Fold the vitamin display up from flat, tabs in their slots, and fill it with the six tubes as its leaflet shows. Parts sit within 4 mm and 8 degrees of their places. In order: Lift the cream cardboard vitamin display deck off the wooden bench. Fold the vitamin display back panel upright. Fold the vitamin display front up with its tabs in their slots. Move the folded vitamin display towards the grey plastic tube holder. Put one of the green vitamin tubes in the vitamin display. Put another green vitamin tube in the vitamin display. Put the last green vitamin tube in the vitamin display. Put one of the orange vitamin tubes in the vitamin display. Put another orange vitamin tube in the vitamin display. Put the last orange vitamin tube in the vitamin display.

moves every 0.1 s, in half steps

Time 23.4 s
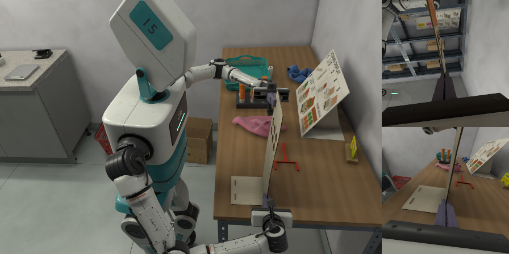C538 R554733431510542590599501489002e473707359 L560641453491462408599503489002e519670574

L536502497504500532500
L545504496503500540500
R500502500499500497500 L547508495504500543500
L545512496505500541500
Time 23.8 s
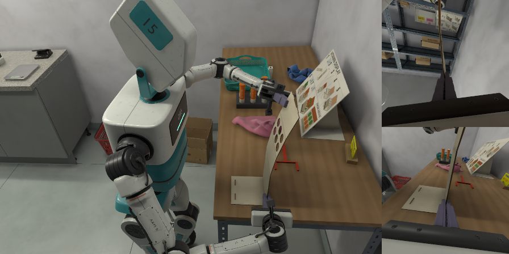C538 R554733431510542590599500489002e473707359 L570643452502465406593535489002e520669573

L540516497503500540500
L527522498504500534500
L488518502501498507500
R500498500499500497500 L448516505498498478500
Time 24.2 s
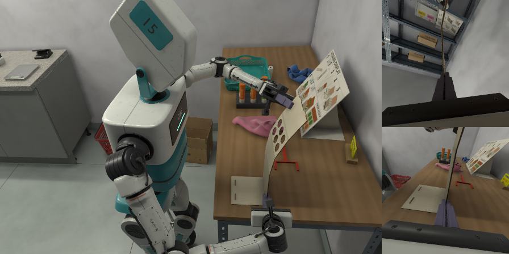C538 R554734431511542590599498489002e473708359 L571645452507466406588547490002e520668574

L427524505497500458500
R500498500499500502500 L420530507496500447500
L424530506496500440500
R500498500499500502500 L429530506495502438500
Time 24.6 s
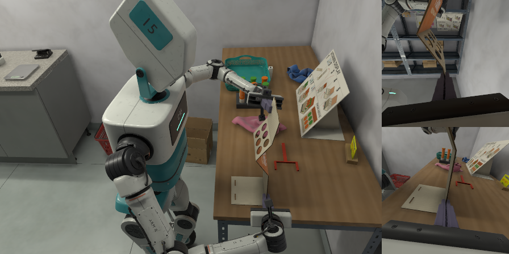C538 R554733431511542590599498489002e472708359 L557648454496462407598516490002e515672577

L438530505495502438500
L442528505495500438500
L447530504495500438500
L451532504495500438500e501504496
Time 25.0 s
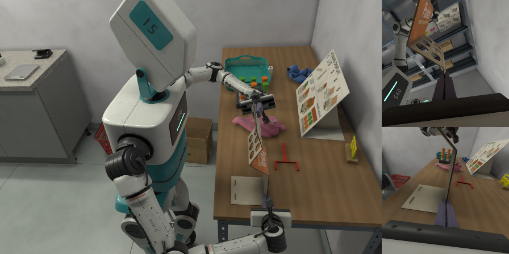C538 R554733431511542590599498489002e472708359 L543654455477464410593465490002e513676577

R501500503499500497500 L457534504495500438500
L460536503495500438500
R499500502 L462538502495500438500
L464538503495500438500
